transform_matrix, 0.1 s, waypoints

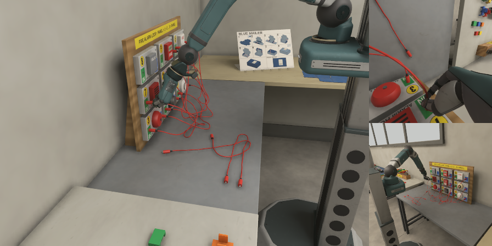R 669 297 1007, 78 -25 -58, -13 83 -54, 0, tips 16 38 123, 17 54 124, 6 45 63. Base. Camera 154 1236 1442, 34 -83 -45, -93 -37 -4
matrix: -0.617 -0.130 0.776 0.669 -0.493 0.833 -0.252 0.297 -0.613 -0.538 -0.578 1.007; gripper: 0.000; thumb: 0.016 0.038 0.123; index: 0.017 0.054 0.124; middle: 0.006 0.045 0.063
base: 0.000 0.000 0.000

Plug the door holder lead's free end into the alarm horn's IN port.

matrix: -0.617 -0.125 0.777 0.668 -0.483 0.840 -0.248 0.296 -0.621 -0.528 -0.579 1.007; thumb: 0.016 0.032 0.124; index: 0.016 0.061 0.125; middle: 0.007 0.044 0.070
